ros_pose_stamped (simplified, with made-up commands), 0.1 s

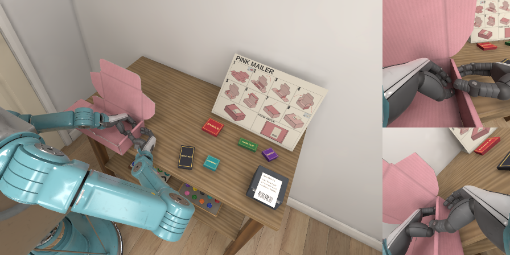R 451 -140 60, 29 95 -14, 90 -32 -30, 54, tips 29 12 124, 21 80 125, 3 81 125. L 463 -112 25, 9 -59 -80, -99 -14 0, 16, tips 16 -31 124, 21 -63 125, 4 -63 125. Base. Camera -14 -574 841, 60 24 -76, 46 -88 8
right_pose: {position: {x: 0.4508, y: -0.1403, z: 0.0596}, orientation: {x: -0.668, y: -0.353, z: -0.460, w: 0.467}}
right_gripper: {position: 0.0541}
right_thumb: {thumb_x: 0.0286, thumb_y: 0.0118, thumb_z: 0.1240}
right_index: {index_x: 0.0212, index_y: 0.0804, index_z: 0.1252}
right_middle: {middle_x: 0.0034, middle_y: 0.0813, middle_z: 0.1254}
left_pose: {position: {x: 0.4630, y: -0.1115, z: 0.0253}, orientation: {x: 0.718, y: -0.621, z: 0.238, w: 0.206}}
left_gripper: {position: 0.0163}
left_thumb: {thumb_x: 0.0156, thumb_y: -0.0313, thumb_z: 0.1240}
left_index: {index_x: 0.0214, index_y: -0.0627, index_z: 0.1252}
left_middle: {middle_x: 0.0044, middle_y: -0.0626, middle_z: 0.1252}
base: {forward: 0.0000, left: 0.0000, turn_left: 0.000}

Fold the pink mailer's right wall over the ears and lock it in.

right_pose: {position: {x: 0.4426, y: -0.1351, z: 0.0511}, orientation: {x: -0.680, y: -0.352, z: -0.432, w: 0.477}}
right_gripper: {position: 0.0387}
right_thumb: {thumb_x: -0.0044, thumb_y: 0.0248, thumb_z: 0.1200}
right_index: {index_x: 0.0207, index_y: 0.0776, index_z: 0.1251}
right_middle: {middle_x: 0.0031, middle_y: 0.0810, middle_z: 0.1257}
left_pose: {position: {x: 0.4629, y: -0.1144, z: 0.0254}, orientation: {x: 0.718, y: -0.620, z: 0.239, w: 0.208}}
left_gripper: {position: 0.0234}
left_thumb: {thumb_x: 0.0216, thumb_y: -0.0237, thumb_z: 0.1258}
left_index: {index_x: 0.0214, index_y: -0.0625, index_z: 0.1251}
left_middle: {middle_x: 0.0036, middle_y: -0.0629, middle_z: 0.1254}
base: {forward: -0.0001, left: -0.0001, turn_left: -0.001}
